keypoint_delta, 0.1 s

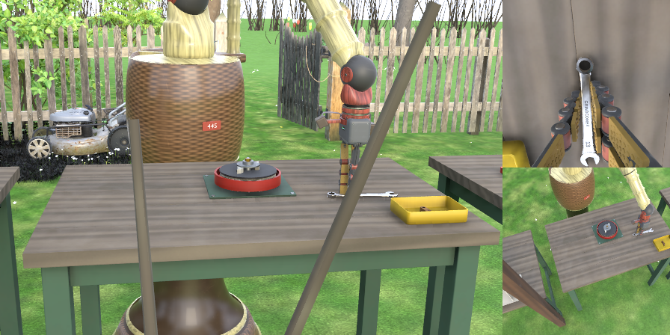R 245 435 1396, -1 100 1, -12 -1 99, 12. Base. Camera 455, 0 27 96, 100 -2 0

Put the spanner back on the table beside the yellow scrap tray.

R499503500503499487500499513 B500500500
